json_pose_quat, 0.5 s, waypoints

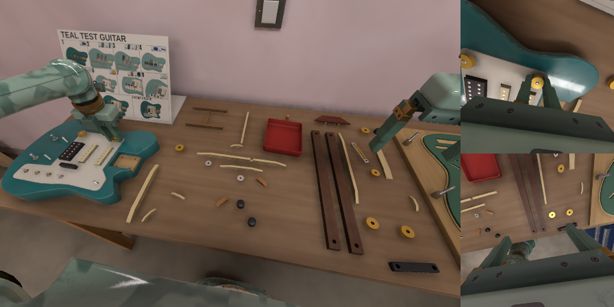R 393 -265 1120, 0 0 -100, 0 -100 0, 110. L 480 461 922, 0 0 -100, 8 -100 0, 22. Base. Head 10 52. Camera 143 13 1360, 61 11 -79, 17 -98 0
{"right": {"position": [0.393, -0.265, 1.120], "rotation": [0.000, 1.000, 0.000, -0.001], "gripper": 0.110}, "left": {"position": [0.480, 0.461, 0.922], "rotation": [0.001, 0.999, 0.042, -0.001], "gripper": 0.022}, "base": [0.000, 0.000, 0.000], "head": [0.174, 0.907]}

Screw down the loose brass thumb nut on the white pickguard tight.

{"right": {"position": [0.393, -0.265, 1.121]}, "left": {"position": [0.480, 0.461, 0.923], "rotation": [0.000, 0.865, -0.502, -0.001], "gripper": 0.000}, "head": [0.173, 0.908]}
